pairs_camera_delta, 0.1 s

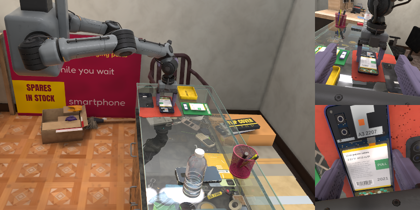R 42 -12 1517, -9 86 50, -99 -3 -14, 75. L 61 -238 1644, 10 51 -86, -99 -3 -14, 94. Base. Camera 1723, 9 -86 -50

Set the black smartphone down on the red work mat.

R: position x=+0 y=+3 z=+2 grip=-5 | L: position x=+0 y=+0 z=+0 rotation rx=-0.2 ry=-0.1 rz=-0.1 | base forward=+0 left=+0 turn_left=+0.0
